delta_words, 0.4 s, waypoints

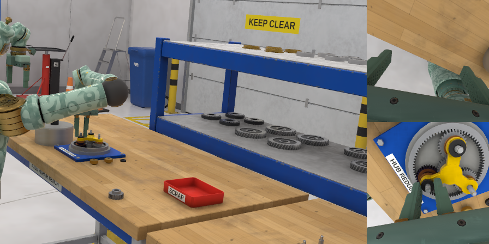R -341 458 1923, -1 100 0, 92 1 40, 20. L -682 339 2258, -1 100 0, 77 1 -64, 110. Base. Camera 537, 2 19 98, 100 -9 0

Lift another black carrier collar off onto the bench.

R right 1 up 29 near 1 tipaway 0 close 20 L right 0 B500500500
